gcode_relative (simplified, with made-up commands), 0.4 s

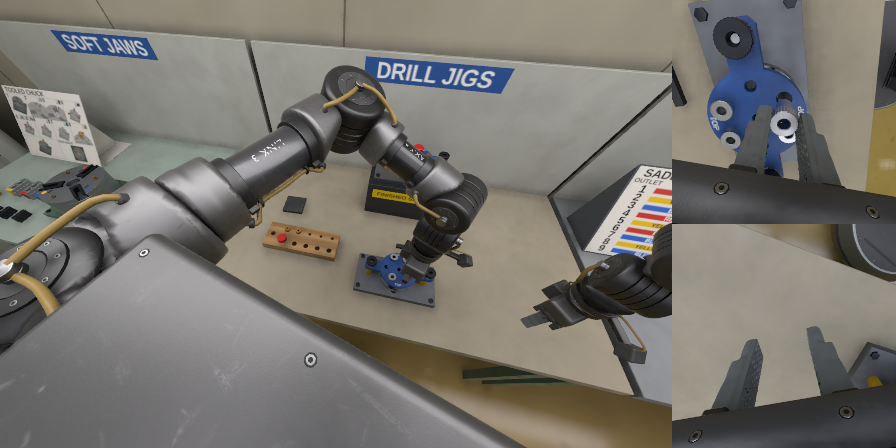R 441 -310 170, 0 0 -100, -73 68 -1, 40. L 430 -26 138, 0 0 -100, -100 10 0, 23. Base. Head 28 54. Camera 115 34 708, 52 28 -81, 47 -88 0

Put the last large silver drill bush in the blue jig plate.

T2 G91 G1 X-0.3 Y-0.5 Z-7.3 A0.0 B0.0 C0.0 S0.0
